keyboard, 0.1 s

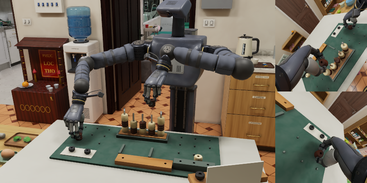R -280 594 1061, 0 100 0, -24 0 -97, 25, tips 16 26 124, 24 67 125, 6 66 125, -10 43 56, -22 42 51. L 54 435 1064, 0 100 0, 61 0 79, 25, tips 15 -25 124, 24 -65 126, 6 -64 125, -10 -43 56, -22 -42 51. Base. Camera 630, -1 35 94, 100 2 0

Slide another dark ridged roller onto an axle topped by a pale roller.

R> x15 L> f4 x14
